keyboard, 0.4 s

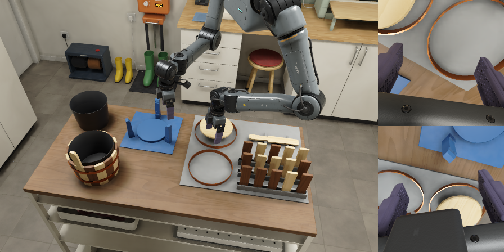R -87 912 1056, 0 100 0, -26 0 96, 94. L 119 1008 998, -8 99 -6, 31 -3 -95, 94. Base. Camera 1155, 1 69 72, 100 -1 0

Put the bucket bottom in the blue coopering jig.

L> d56 f12 w25 i3 q2 l4
